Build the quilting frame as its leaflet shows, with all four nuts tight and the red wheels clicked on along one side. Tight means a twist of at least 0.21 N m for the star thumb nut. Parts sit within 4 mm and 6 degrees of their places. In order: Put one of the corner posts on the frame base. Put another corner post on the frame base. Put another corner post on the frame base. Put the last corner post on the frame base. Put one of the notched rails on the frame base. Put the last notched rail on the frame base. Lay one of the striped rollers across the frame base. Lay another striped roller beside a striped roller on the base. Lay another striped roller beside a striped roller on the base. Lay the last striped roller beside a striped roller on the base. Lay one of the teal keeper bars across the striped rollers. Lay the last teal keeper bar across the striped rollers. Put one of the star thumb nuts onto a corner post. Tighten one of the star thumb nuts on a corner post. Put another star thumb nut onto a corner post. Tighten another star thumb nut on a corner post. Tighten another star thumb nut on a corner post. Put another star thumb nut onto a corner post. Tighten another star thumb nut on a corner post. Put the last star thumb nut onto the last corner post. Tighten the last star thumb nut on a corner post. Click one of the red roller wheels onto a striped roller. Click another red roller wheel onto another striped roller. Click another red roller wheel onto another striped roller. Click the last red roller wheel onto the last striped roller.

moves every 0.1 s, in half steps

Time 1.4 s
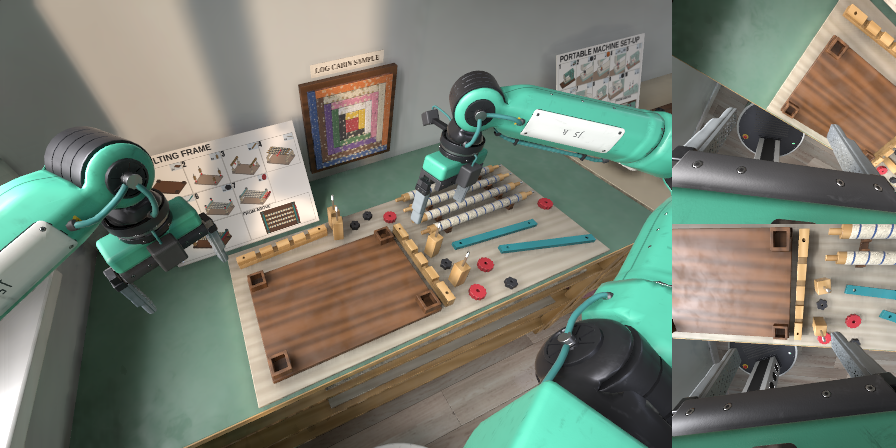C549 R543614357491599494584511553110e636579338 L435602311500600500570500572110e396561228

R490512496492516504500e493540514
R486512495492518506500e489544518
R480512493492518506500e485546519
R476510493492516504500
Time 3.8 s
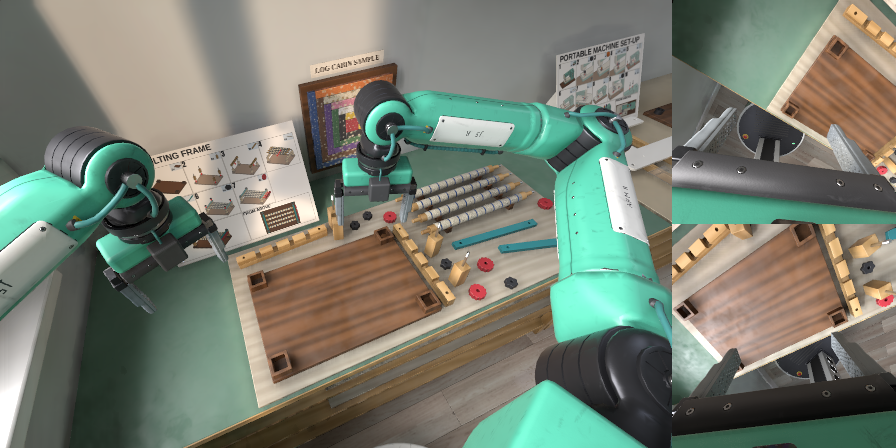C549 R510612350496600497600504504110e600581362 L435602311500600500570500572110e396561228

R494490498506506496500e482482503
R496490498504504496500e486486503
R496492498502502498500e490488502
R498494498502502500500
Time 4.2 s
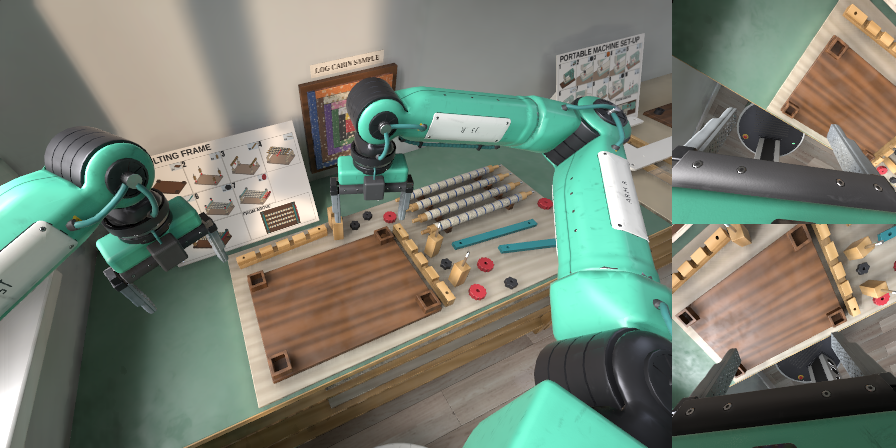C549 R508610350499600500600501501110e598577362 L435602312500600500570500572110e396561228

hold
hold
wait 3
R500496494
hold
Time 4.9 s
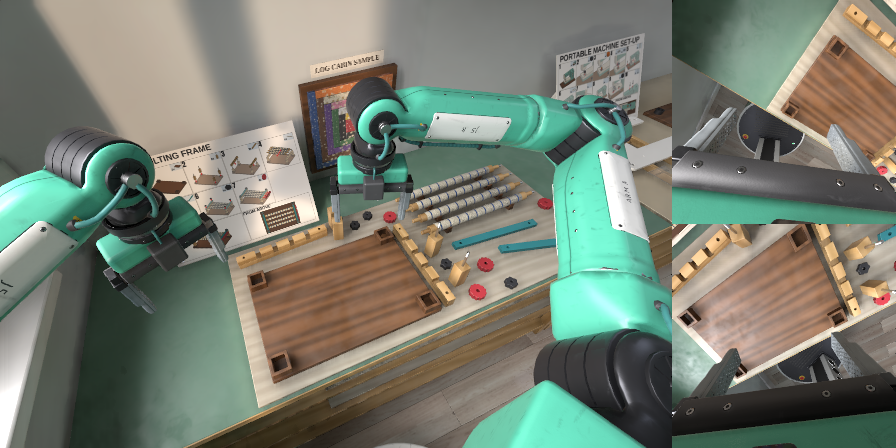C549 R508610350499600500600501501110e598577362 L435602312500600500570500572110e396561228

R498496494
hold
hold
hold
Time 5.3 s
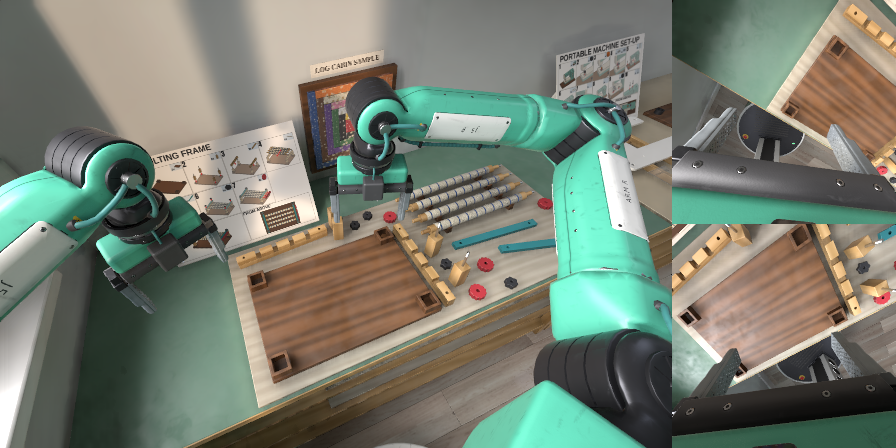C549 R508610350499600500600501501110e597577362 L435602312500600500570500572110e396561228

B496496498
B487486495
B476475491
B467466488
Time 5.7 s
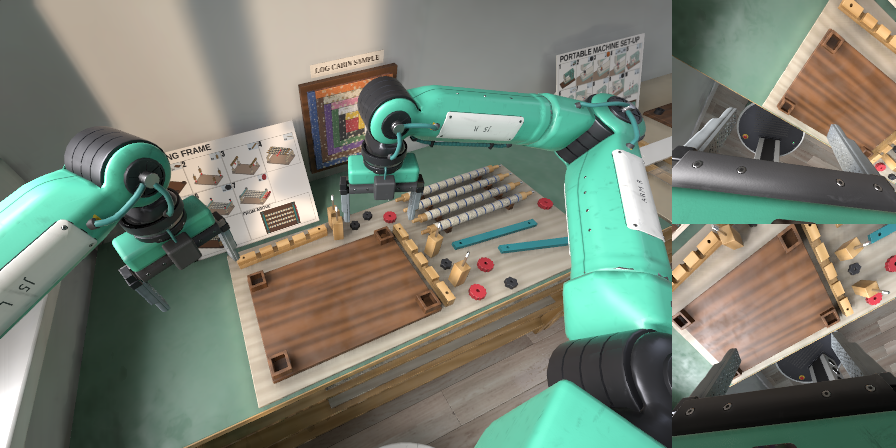C549 R516610350499600501600501499110e607577361 L442602313501600500571500571110e403561230

B463462485
B463461485
B468466487
B476475491
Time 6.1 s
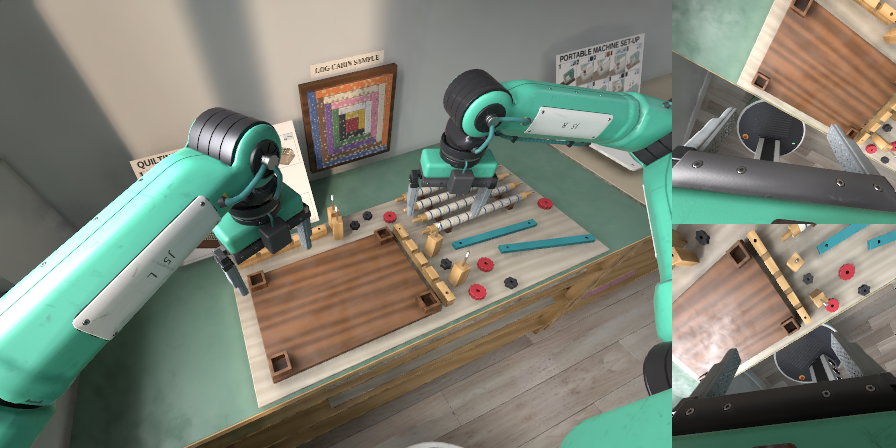C549 R546610351498600501600502495110e635577359 L471601317500600500574501568110e426561236

B487488495
hold
hold
hold
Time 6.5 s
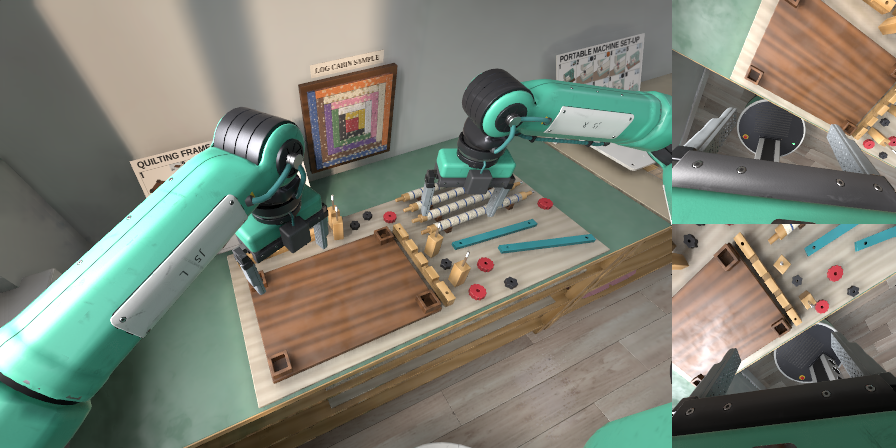C549 R549610351499600501600501495110e640577358 L474602317500600500574500567110e430561237

hold
hold
hold
hold
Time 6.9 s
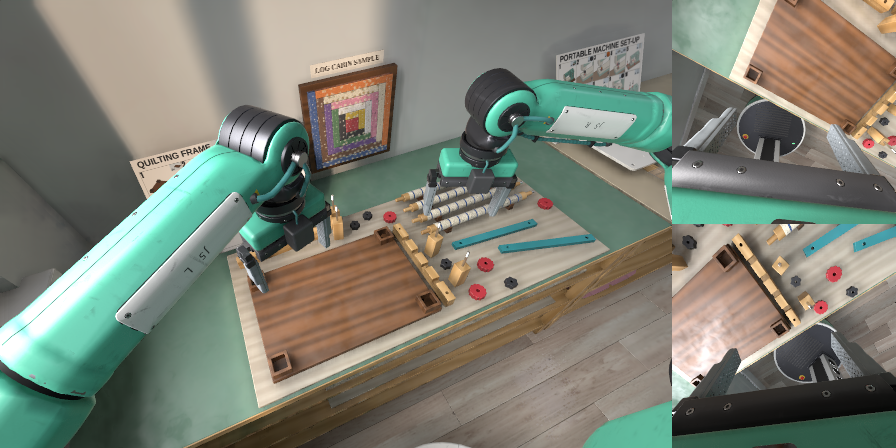C549 R551610351498600501600502494110e641577358 L475601318500600500574500567110e431561237

hold
hold
hold
hold
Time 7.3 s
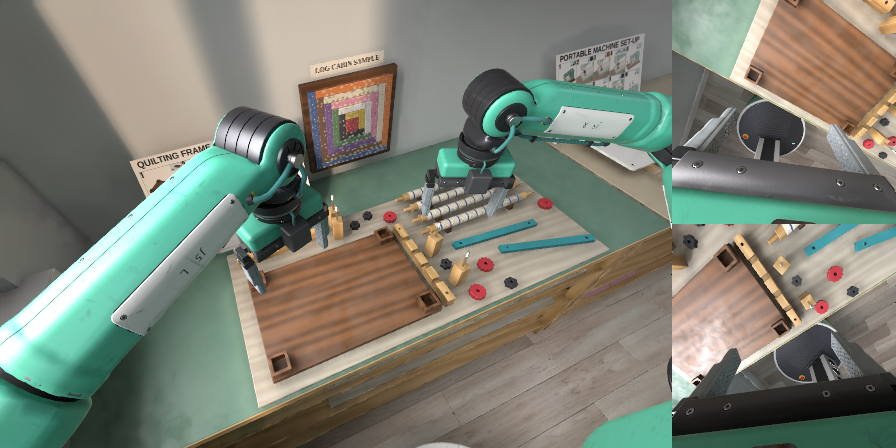C549 R550610351499600501600501494110e640577358 L475602318500600500574500567110e431561237

L502498496500500498500
L508500498502498496500
L516500501504494492500e500500500
L524498501505492486500e500496498
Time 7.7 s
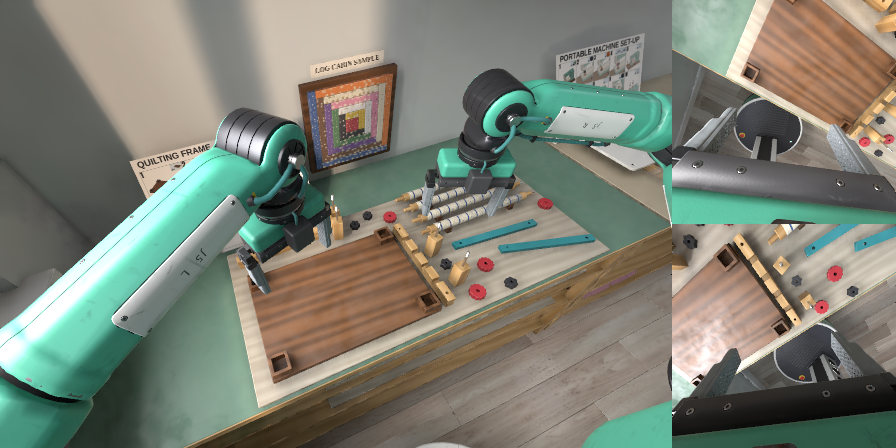C549 R550610351499600501600501494110e640577358 L477602318503600501573497568110e430561237

L532496502505490480500e498498496
L542496504507488476500e498500498
L550494506507484472500e496500496
L556490507506480468500e496498494
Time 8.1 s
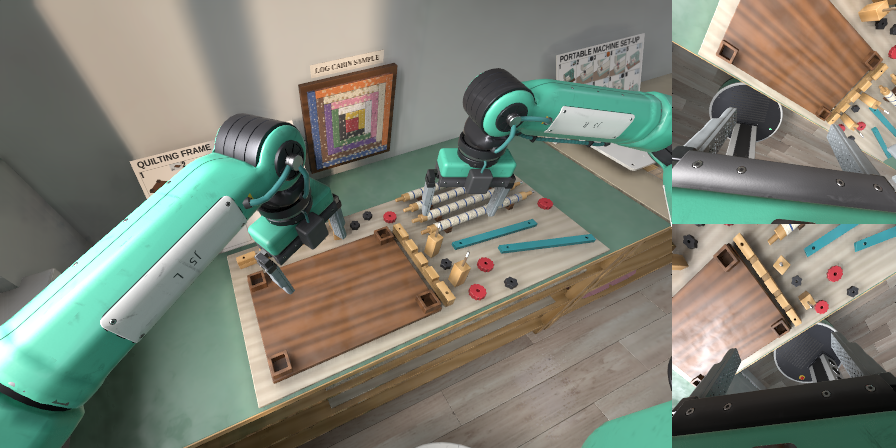C549 R550610351499600501600501494110e640577358 L485601320519598506565483574110e430560236

L562486509506476462500e496498492
L566478509504474458500e494500490
L568468511502470454500e492502490
L569460513500464448500e493498488
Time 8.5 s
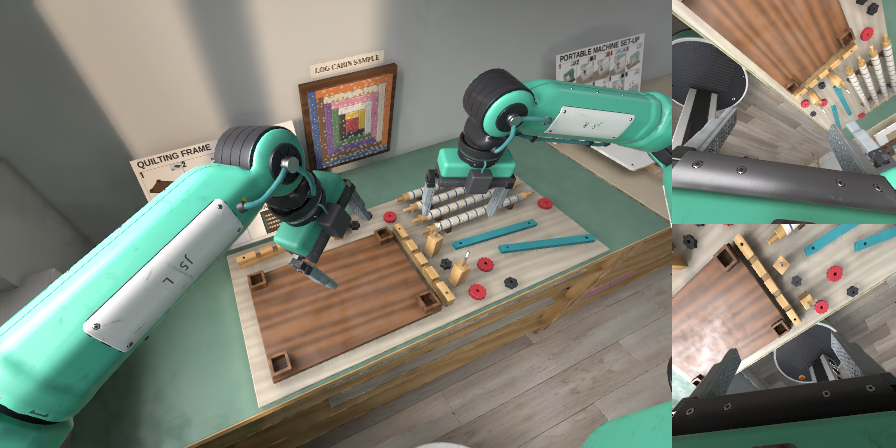C549 R550610351499600501600501494110e640577358 L499597322544588515541465584110e429559234

L569452515497460444500e493496486
L565442517493458440500e493498486
L559432521489454435500e491500486
L547424526485450431500e491500484
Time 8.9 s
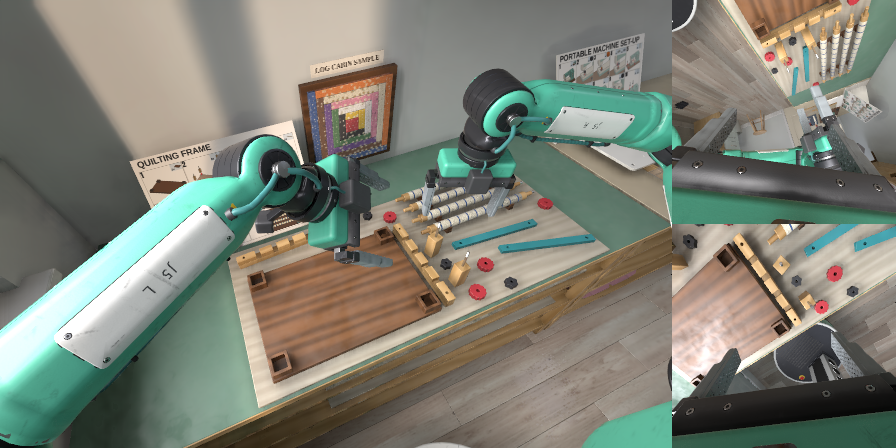C549 R551610351499600501600501494110e640577358 L512586327570565529497461592110e428558230

L533418532479448427500e491498484
L516418537476446425500e491500484
L498418542472444423500e491500482
L478424545468442420500e491500482
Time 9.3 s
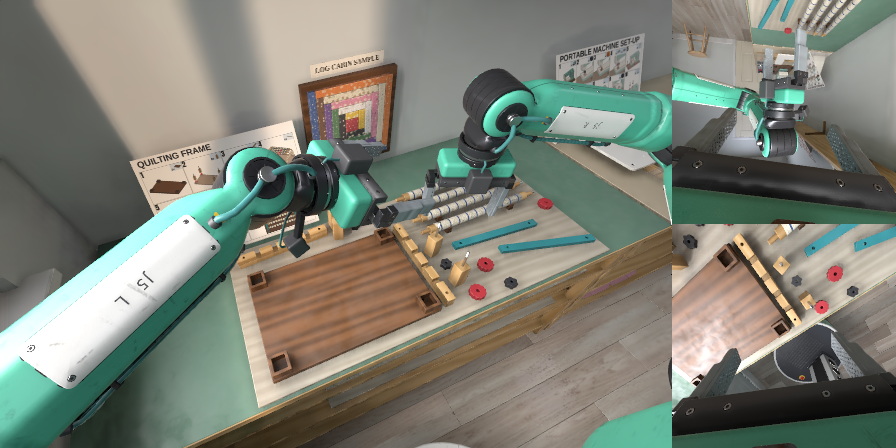C549 R551610351499600501600501494110e640577358 L517569335580530552448493585110e426556226

L458432548464440416500e491500482
L438444547462438416500
L418464544460436416500
L402482539460434416500
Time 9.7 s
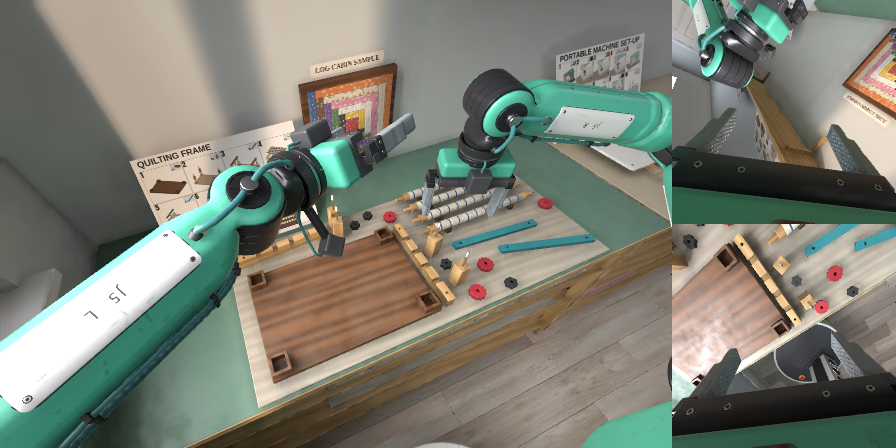C549 R550610351499600501600501494110e640577358 L504558346560505580430552549110e424554221

L388504533460434416500
L379526518462432418500
L374546504462430420500
L373564484462428424500
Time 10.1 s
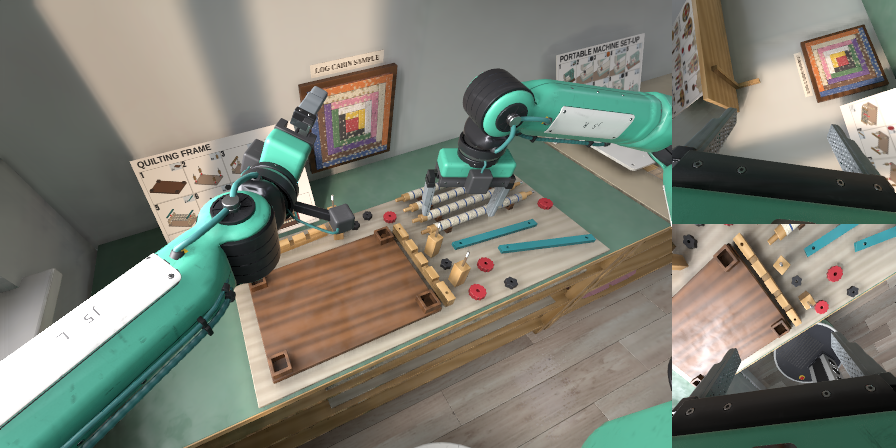C549 R550610351499600501600501494110e640577358 L479563351517507598465594500110e423554217

L377576466461426428500
L384582446465424430500e493500482
L395584431467424434500e493500482
L404582417469424440500e493504482
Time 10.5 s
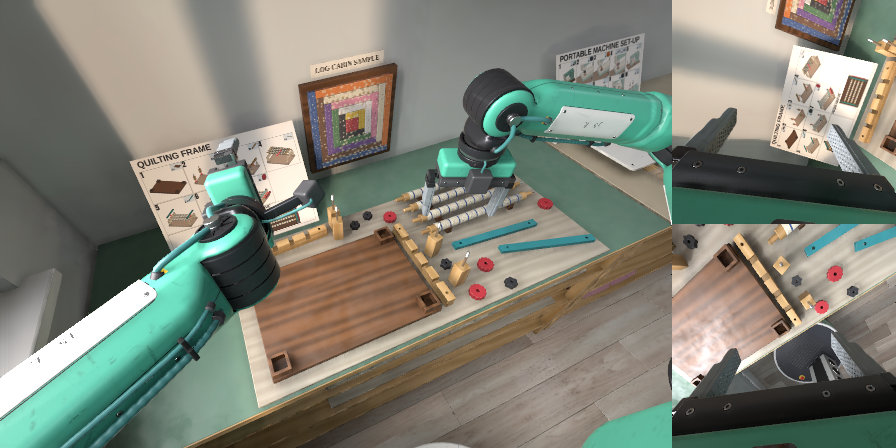C549 R550610351499600501600501494110e640577358 L455580341474534590525593472110e421554212

L414578408469426446500
L424568410468430450500
L440554421466440452500e490520496
L457544432466452454500e490524502
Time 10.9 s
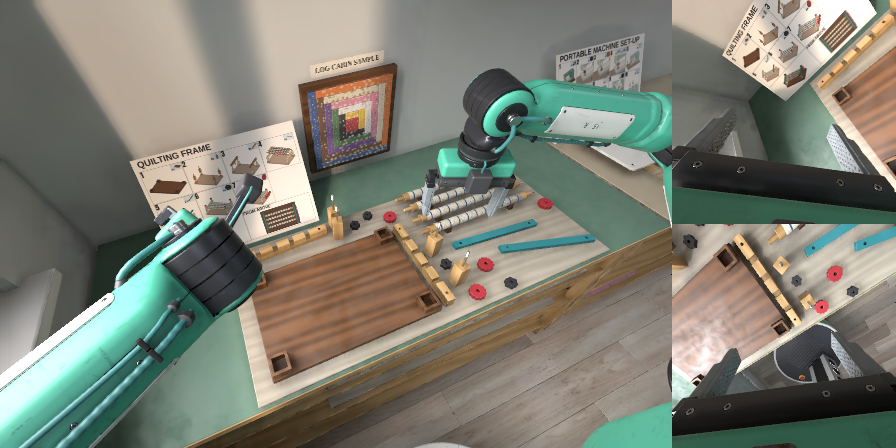C549 R550609351499600501600501494110e640577358 L439595323455566560569568477110e419557208

L473536439466460456500e492522502
L487528439468466460500e494520504
L497522440470472463500
L505514444472478465500
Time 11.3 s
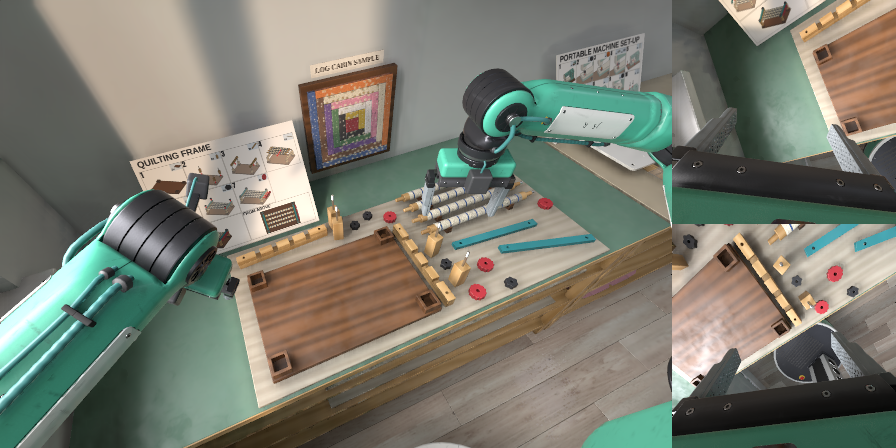C549 R550610351499600501600501494110e640577358 L435602310467589532591539485110e417561208

L508508448472482467500
L510502452475484471500e496516504
L512500459477488473500
L512498463481492477500
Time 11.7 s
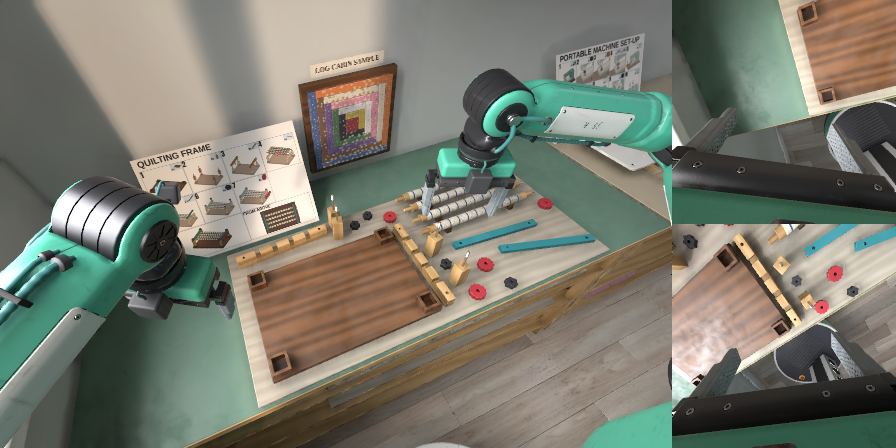C549 R550610351499600501600501494110e640577358 L438603301486598512598515491110e416563207

L512494469485492481500
L509494472487494483500
L507494480491496488500
L505496486494498492500
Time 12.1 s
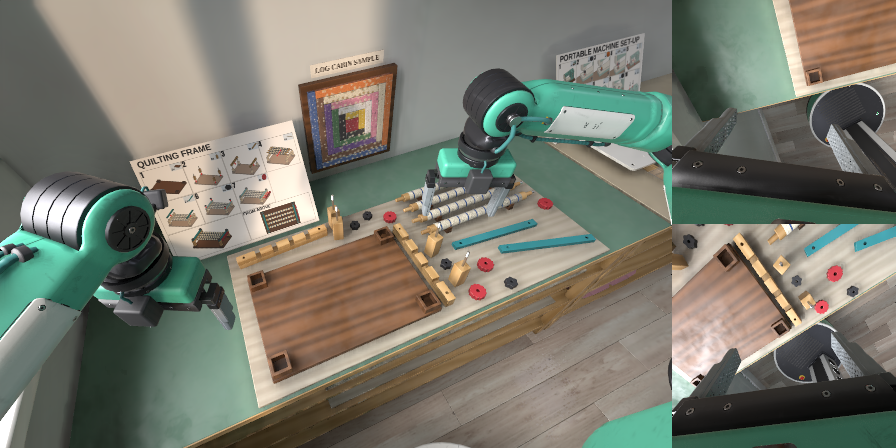C549 R550610351499600501600501494110e640577358 L439602295498600502600502495110e416564206

L504496490496500496500
hold
L500498498
hold
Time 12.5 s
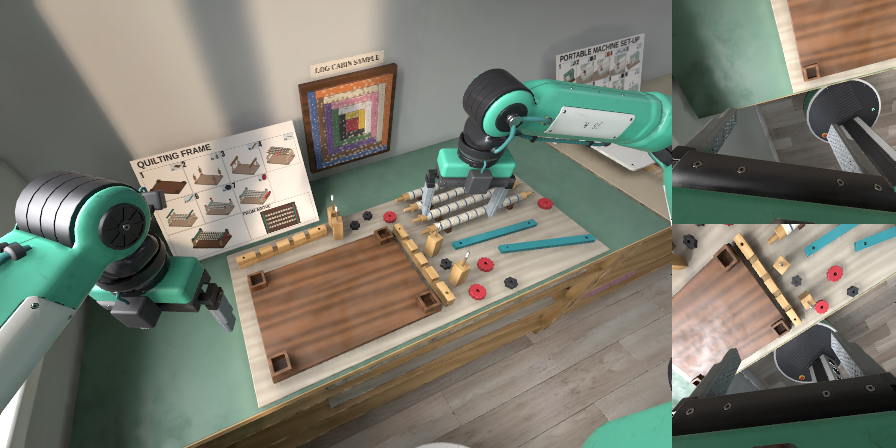C549 R550610351499600501600501494110e640577358 L440602294500600500600500495110e416564206

hold
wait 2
L502498494
hold
hold
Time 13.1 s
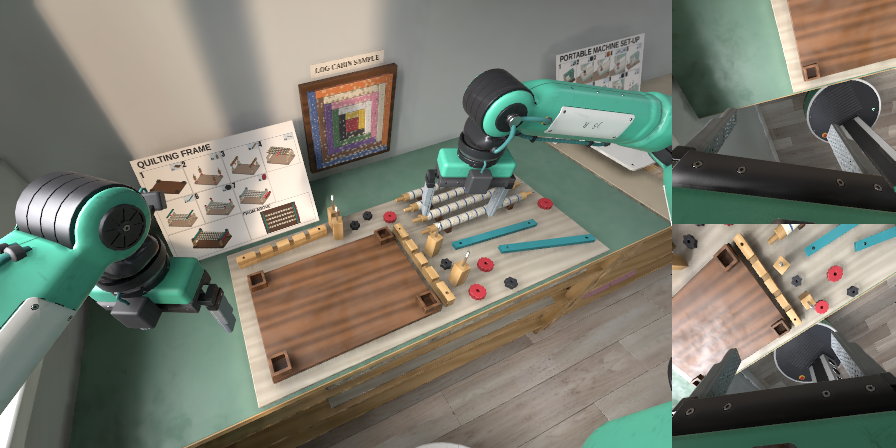C549 R550610351499600501600501494110e640577358 L440602294499600500600501495110e416564206

hold
R502506506500494500460
R503518516500486500460
R507536530500474500460 L500498498
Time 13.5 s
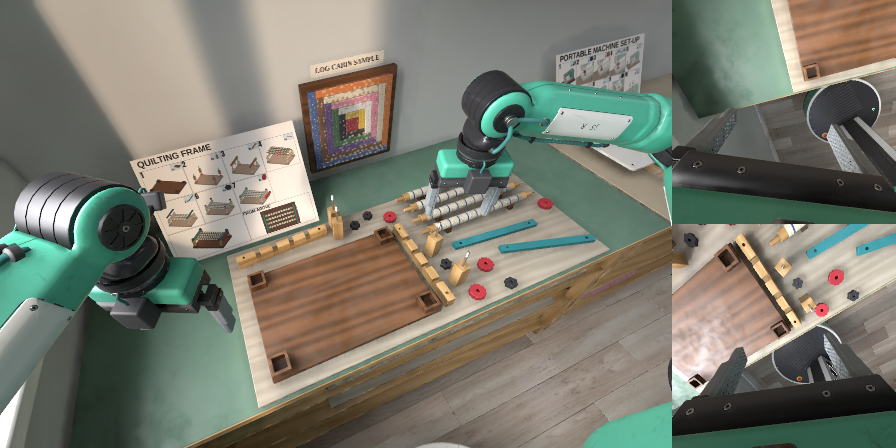C549 R551611353499600500600501499083e641578358 L440602294500600500600500495110e416564206

R508552544500462500463
R509566557500452500500
R511574565502446500500
R511576563502448500500
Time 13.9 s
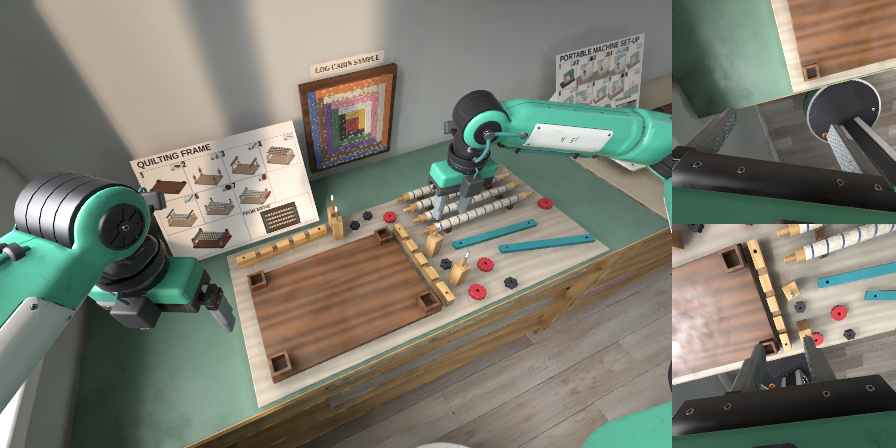C549 R552625365499600500595501532046e644584357 L440602294499600500600501495110e416564206

R511572557502454500500
R508562542502464500500
R505550526502474500500e496510502
R501534512e496504502
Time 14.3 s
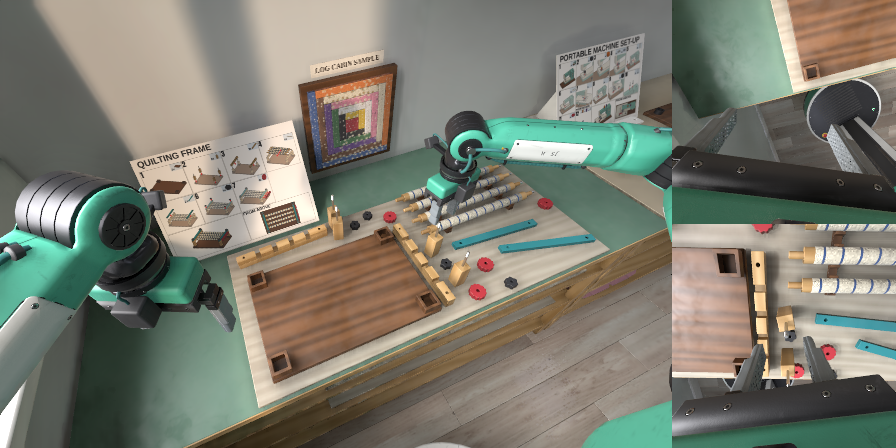C549 R554639375499600500583501556046e645588357 L440602294499600500600501495110e416564206

R500518504500496500500e496498502
R500506498e496498502
Re492502504
hold
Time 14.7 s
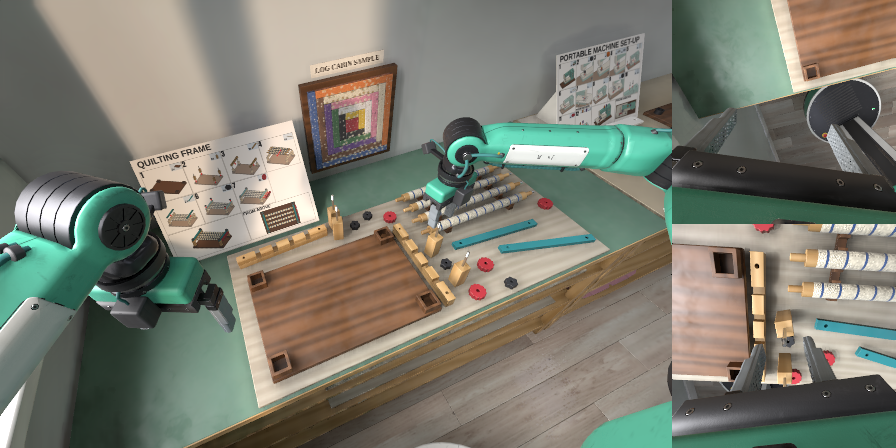C549 R554641375499600500582501558046e645588357 L440602294500600500600500495110e416565206

R500498498
R500500498
R500508498
R500518498502502500500
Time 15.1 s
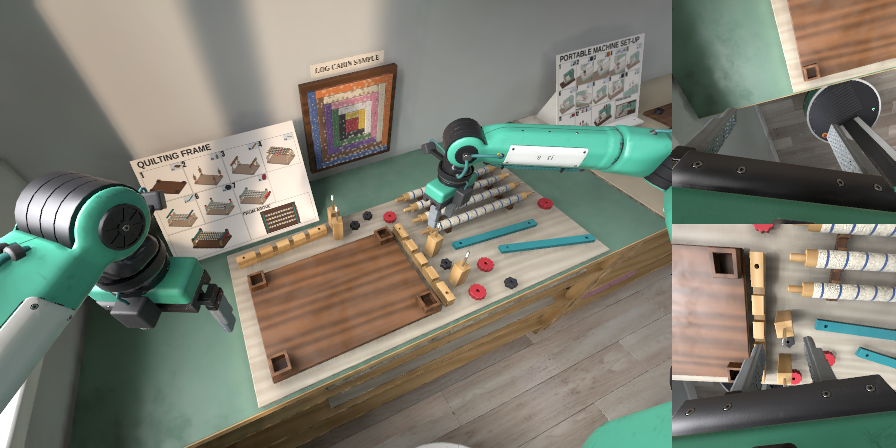C549 R554642375499600500582501558046e645589357 L440602294499600500600501495110e416564206

R500536498
R502550496
R502562496
R500562498
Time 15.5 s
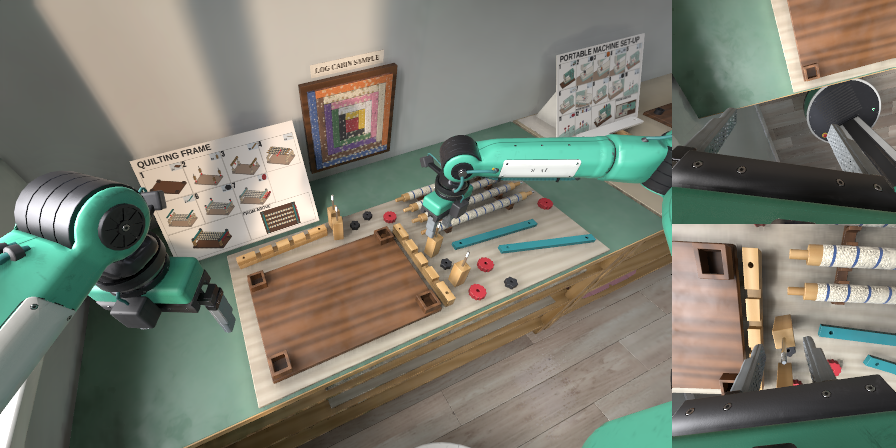C549 R554652375499600501582500557046e645591357 L440602294499600500600501495110e416564206

R500554498
R500542498
R500524498
R500512498
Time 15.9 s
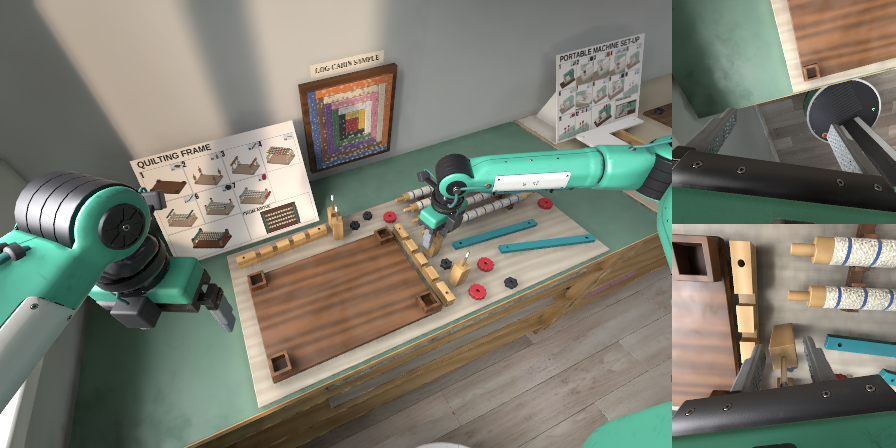C549 R554662376499600501582500557046e644594357 L440602294499600500600501495110e416564206

hold
hold
R500498496500502500460
R500498496500502500460
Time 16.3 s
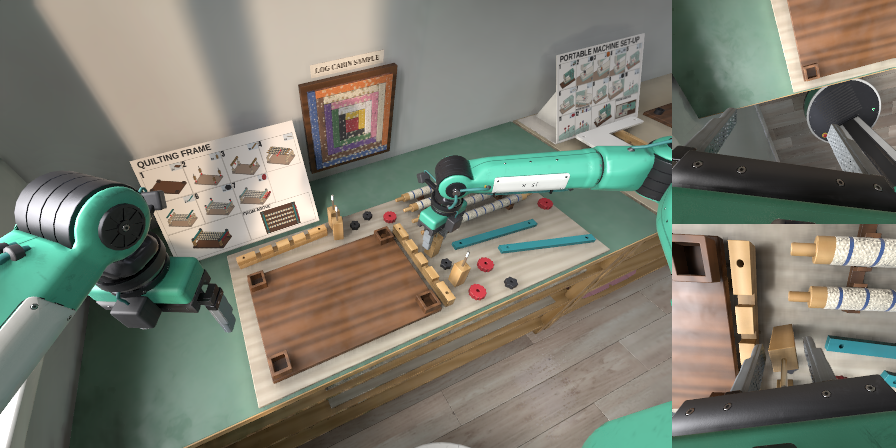C549 R554663376499600501582500557041e644594357 L440602294499600500600501495110e416564206

R500498498500500500460
hold
hold
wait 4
R500490498
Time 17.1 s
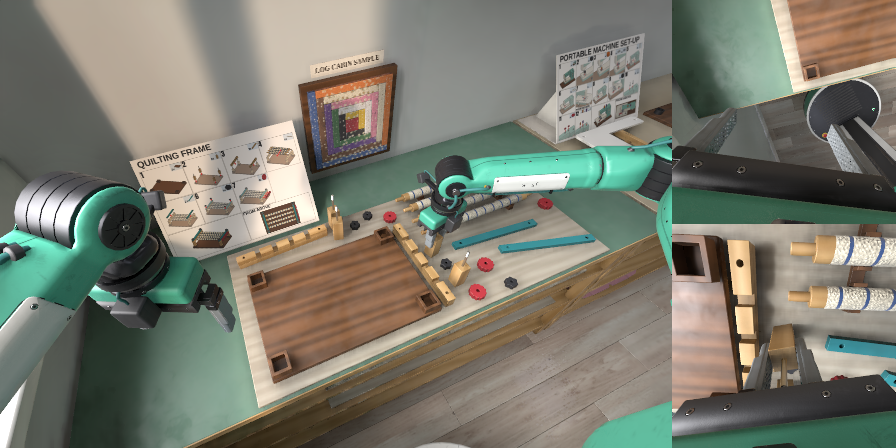C549 R554663376499600501582500557027e644594357 L440602294499600500600501495110e416564206

R500478498
R498458498
R492440500502502500500e492480506
R474428505500506500500e471474511
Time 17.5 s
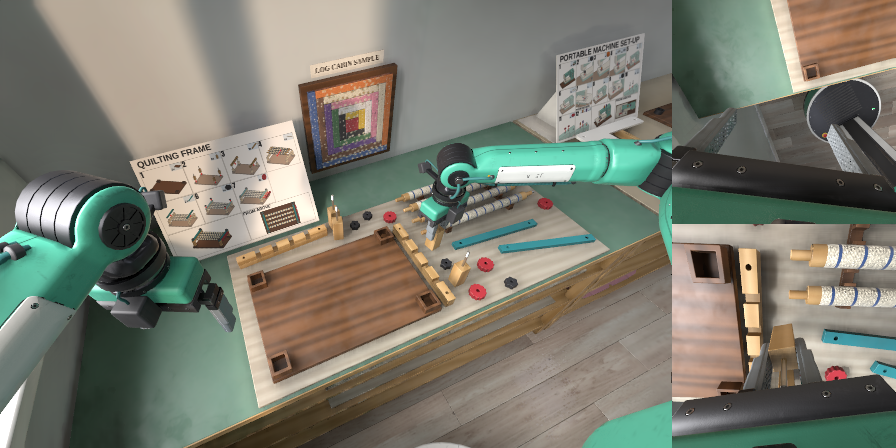C549 R553653376499600501583500556027e645592357 L440602294499600500600501495110e416564206

R453426514500510498500
R427444525500514498500
R406466532500516500500
R400496533500518500500
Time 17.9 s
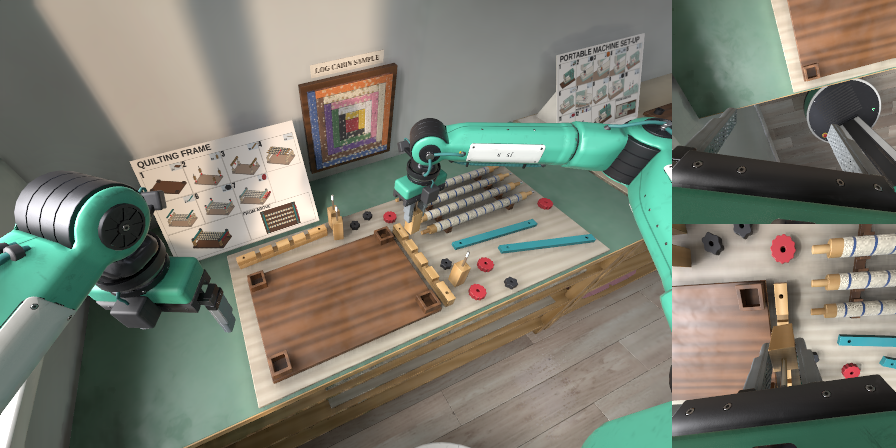C549 R537644382500600500588500547027e630588362 L440602294499600500600501495110e416564206

R406518530500518500500
R429534523502514500500
R453538516502510502500
R478532507
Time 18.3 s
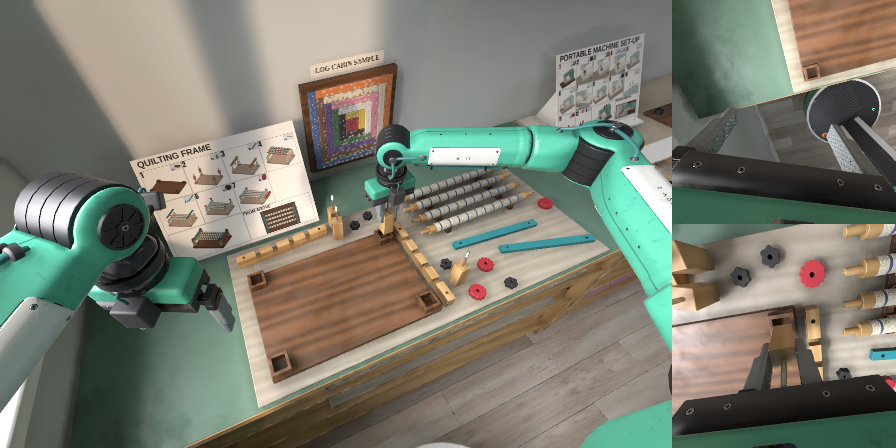C549 R523650387500600500592500538027e614590366 L440602294500600500600500495110e416564206

R494522502
hold
R502500498500502500500
R500498496
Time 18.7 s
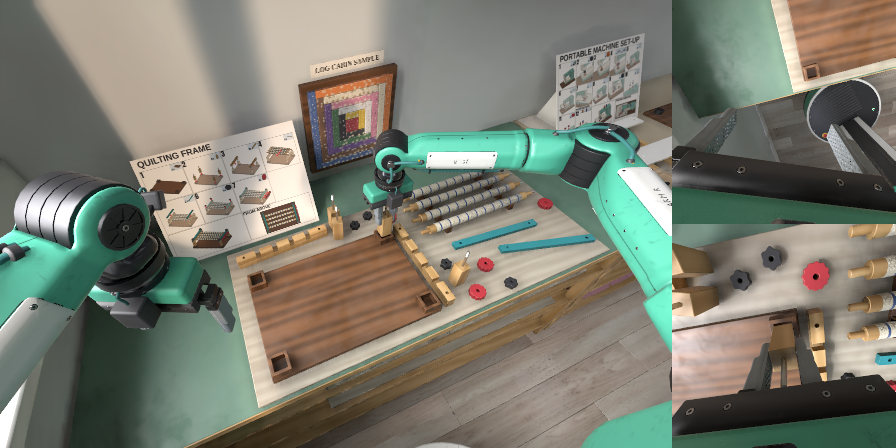C549 R523652387500600501593500537027e613592366 L440602294499600500600501495110e416564206

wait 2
R502498498
R502500498
R502502498
R500504500
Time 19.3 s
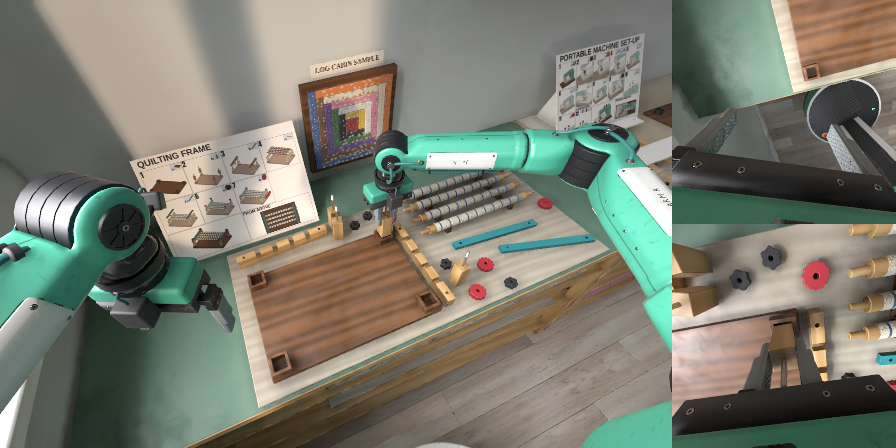C549 R523653387500600501593500537027e613592366 L440602294500600500600500495110e416564206

R500506500
R500508498
R500508496
R500508496
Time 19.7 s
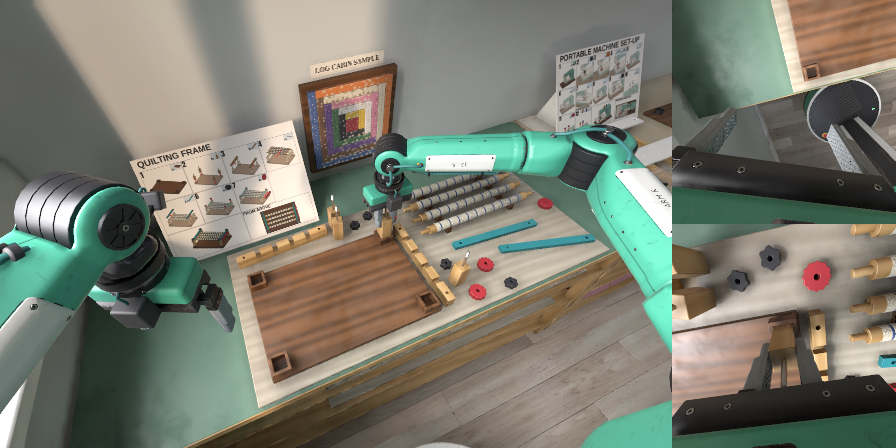C549 R523655387500600501593500537027e613593366 L440602294500600500600500495110e416564206

R500508498
R500510498
R500508498
R500508498
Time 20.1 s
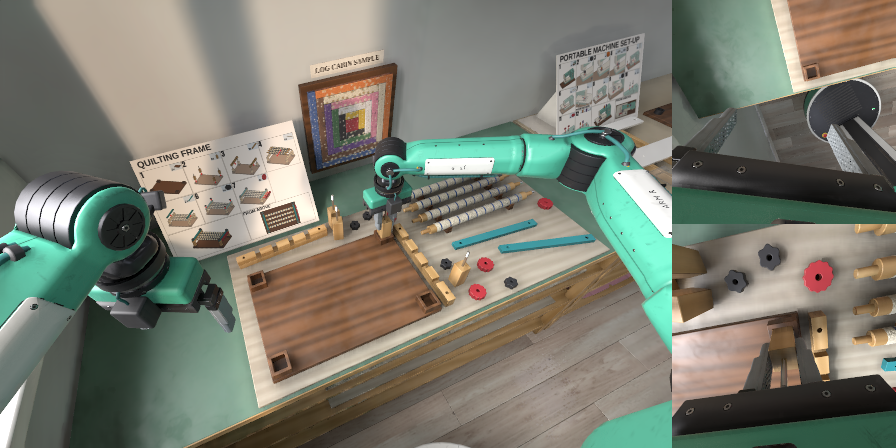C549 R523657387500600501593500537027e613594366 L440602294499600500600500495110e416564206

R500508496
R500508496
hold
hold
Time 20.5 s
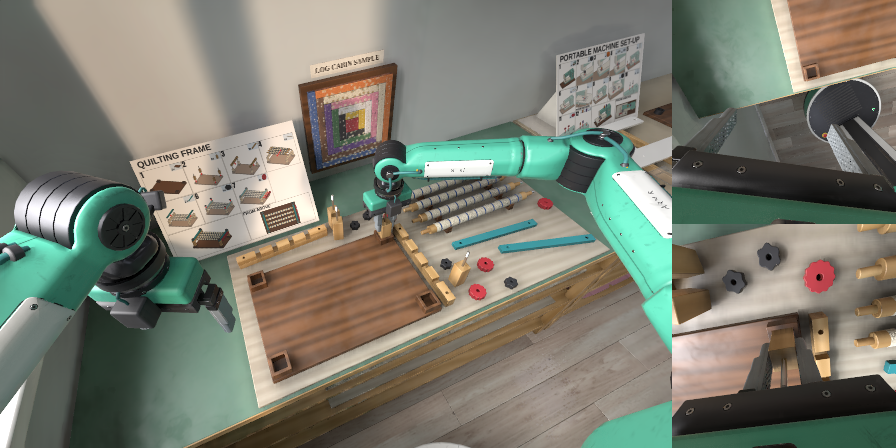C549 R523659387500600501593500537027e613594366 L440602294499600500600501495110e416564206

hold
R500502498500500500515
hold
hold
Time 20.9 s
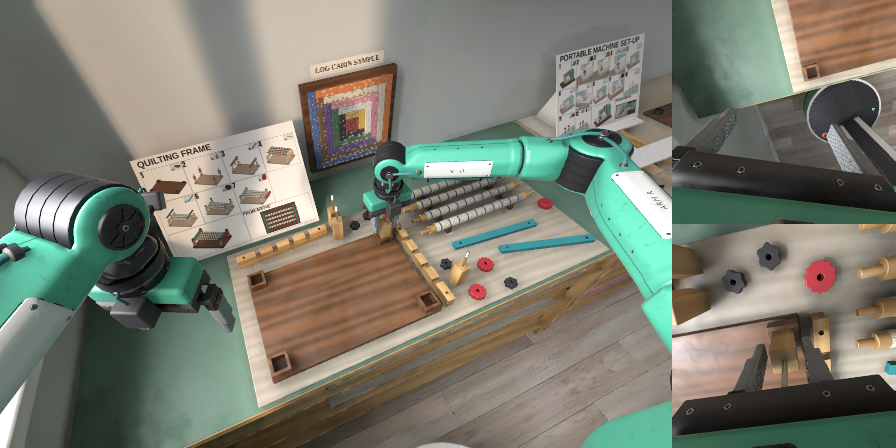C549 R523660387500600501593500537042e613595366 L440602294500600500600500495110e416564206

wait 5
R502496498
hold
hold
hold
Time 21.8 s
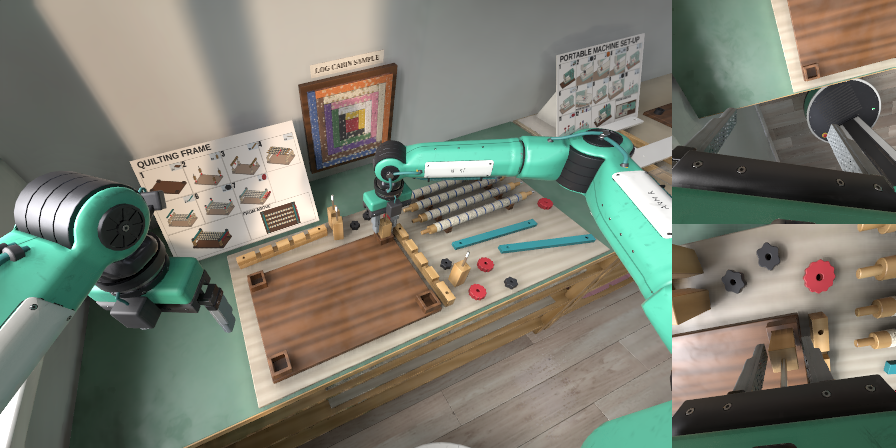C549 R523659387500600501593500537042e613595366 L440602294499600500600500495110e416564206

R502490498
R502478498
R500454498
R500432498
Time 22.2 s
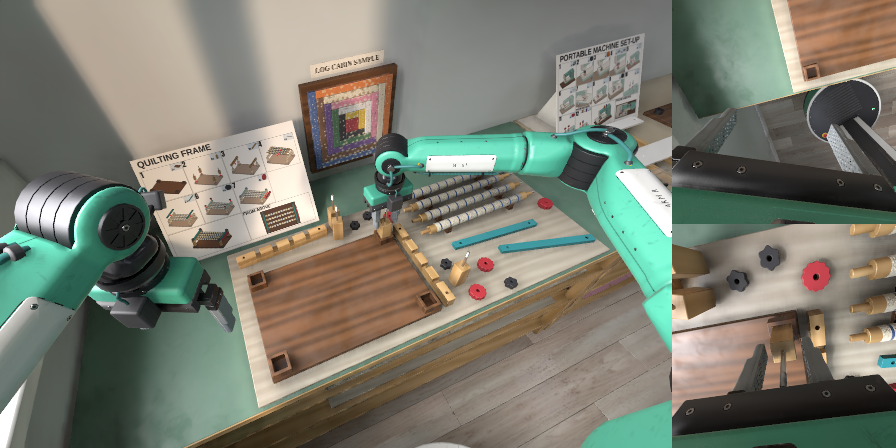C549 R523653387500600501593500537042e613593366 L440602294500600500600500495110e416564206

R498408500
R492396502500498500504
R471408511
R449436522
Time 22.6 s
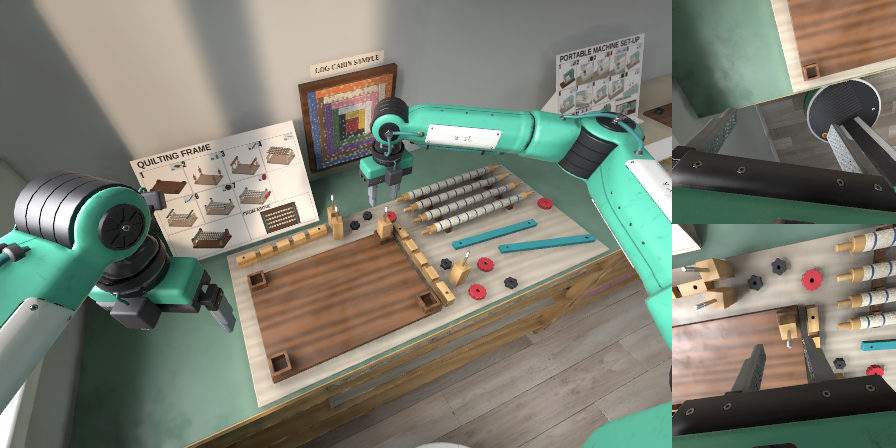C549 R519634389499600501592500538046e611586366 L440602294499600500600501495110e416564206

R420472534500498500500
R402498545500496500500e382490496
R394518547500496500500
R400522545502496500500
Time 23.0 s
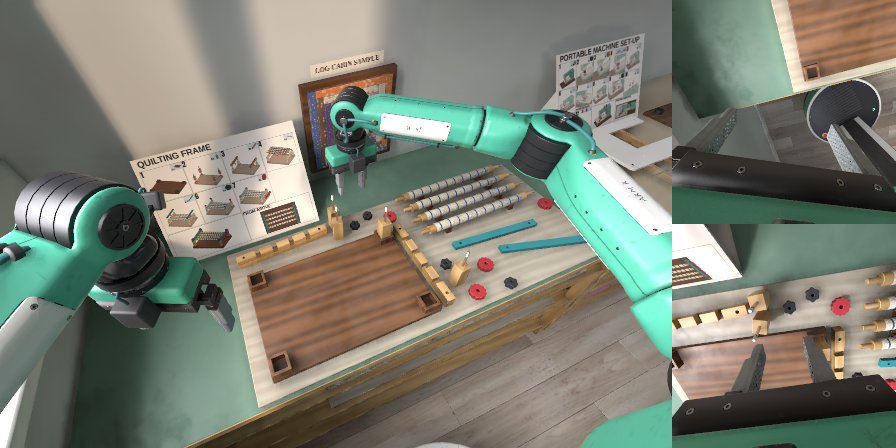C549 R499634399500600500592500540046e589584365 L440602294499600500600501495110e416564206

R420530534502496500500
R445530523
R473526513
R492520506
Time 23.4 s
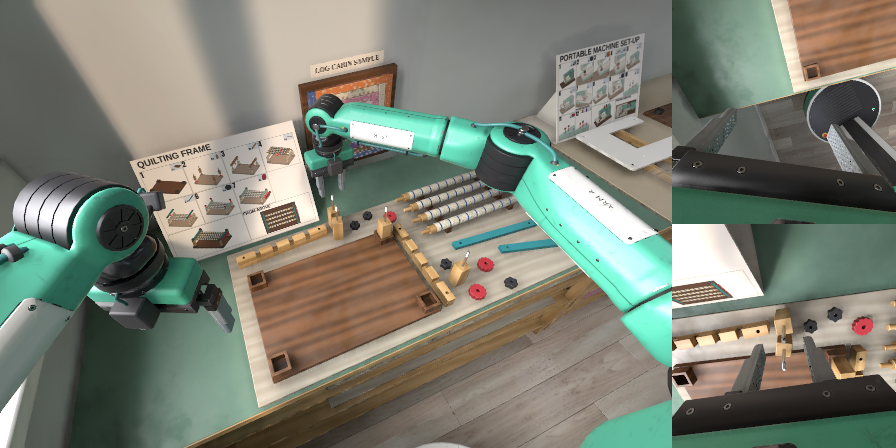C549 R489639404500600501591500541046e572587362 L440602294500600500600500495110e416564206

hold
hold
hold
R502508498
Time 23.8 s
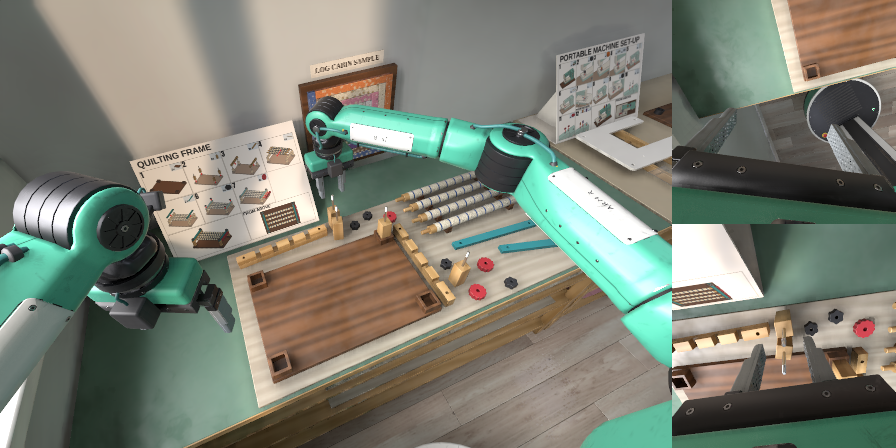C549 R488640404500600501591500541046e572588362 L440602294500600500600500495110e416564206

R502520498
R502538498
R500552496
R500562496
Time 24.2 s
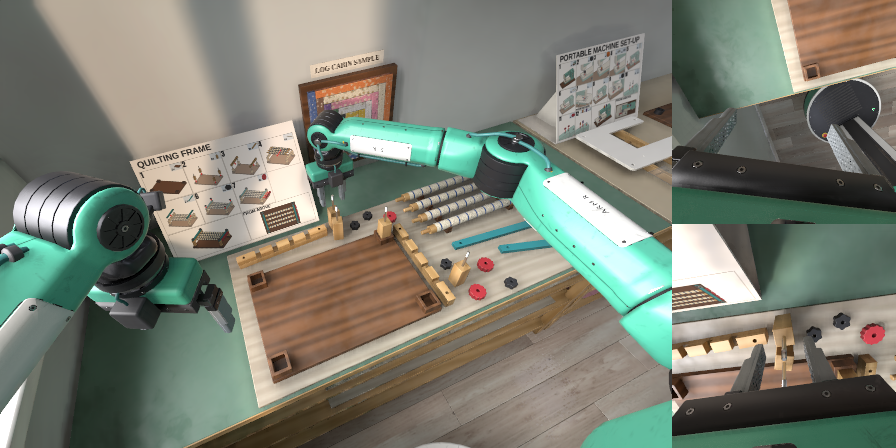C549 R488649404500600501591500541046e572591362 L440602294500600500600500495110e416564206

R500560498
R502554498
R502542498
R502526498
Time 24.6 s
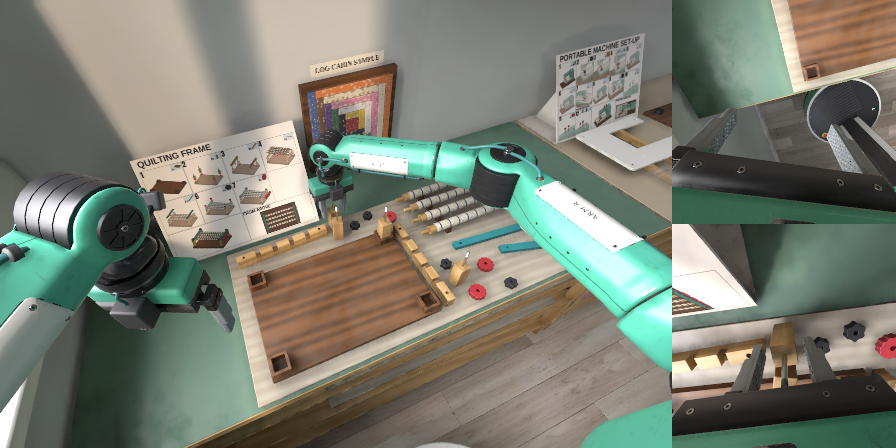C549 R488660404500600501591500542046e571597361 L440602294500600500600500495110e416564206

R502510498
R502502498
R502500498
R502498498500500500460
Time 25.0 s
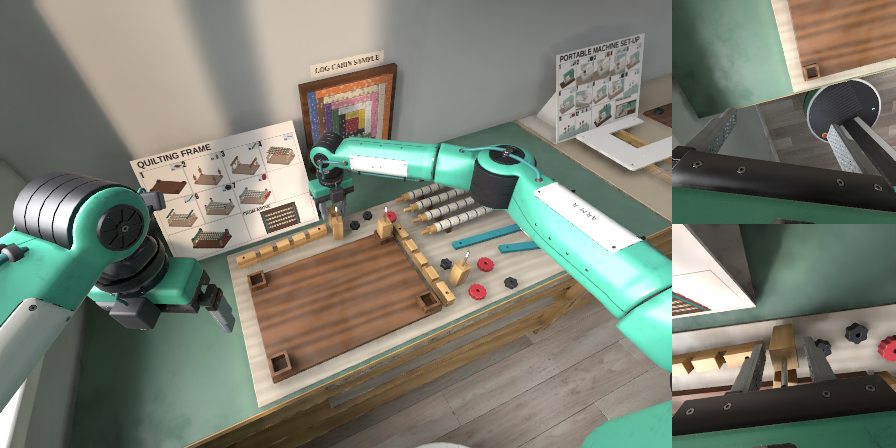C549 R488661404500600501591500541045e571598361 L440602294500600500600500495110e416564206

R502498498500500500460
R502498498502500502466
hold
R500498498500500500500
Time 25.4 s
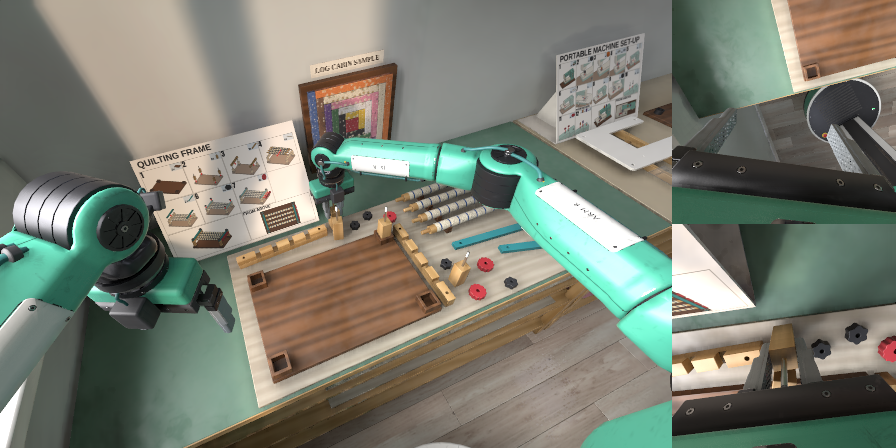C549 R488661405499600502591500541027e572598362 L440602294500600500600500495110e416564206

R500498498
hold
hold
hold
R502490498
